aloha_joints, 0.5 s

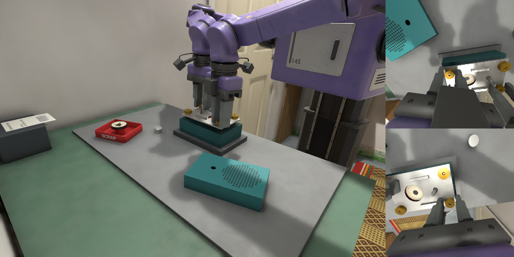R joints 106 39 74 105 -51 -97 -102, 485 -122 96, 0 0 -100, 27 -96 0, 29. L joints 112 14 64 87 -41 -86 84, 515 13 95, 0 1 -100, -8 -100 -1, 29. Torso joints 724. Base. Camera 866 448 325, -47 -78 -42, -86 51 2
[1.962, 0.241, 1.112, 1.512, -0.724, -1.498, 1.474, 0.31, 1.844, 0.678, 1.283, 1.840, -0.888, -1.685, -1.787, 0.31, 0.724, 0.000, 0.000, 0.000]

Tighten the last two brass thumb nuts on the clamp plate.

[1.986, 0.230, 1.088, 1.511, -0.699, -1.484, 1.637, 0.14, 1.810, 0.693, 1.324, 1.850, -0.904, -1.711, -1.956, 0.14, 0.723, 0.000, 0.000, 0.000]
